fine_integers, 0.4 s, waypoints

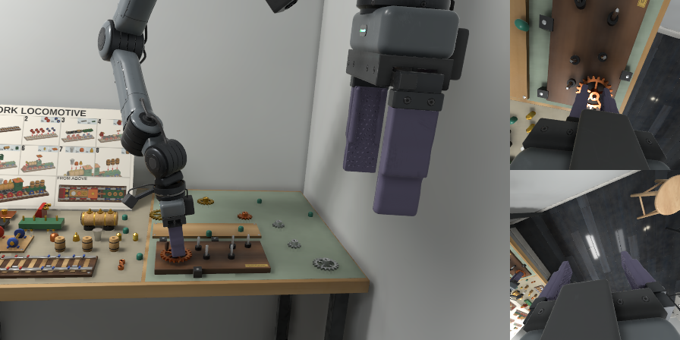R 303 -437 414, 0 0 -100, 0 -100 0, 94. L 73 176 43, 14 3 -99, 20 -98 0, 27. Base. Camera 192 -791 514, 4 96 -28, 100 -2 7
30262,-43730,41437,-31414,1,1,9400,7328,17615,4347,-30984,-3160,-2301,2665,0,0,0

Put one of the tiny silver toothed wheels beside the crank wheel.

30267,-43734,41448,-31416,0,-2,9400,8753,19156,7413,-31081,-3056,-2146,2665,1,-4,-2
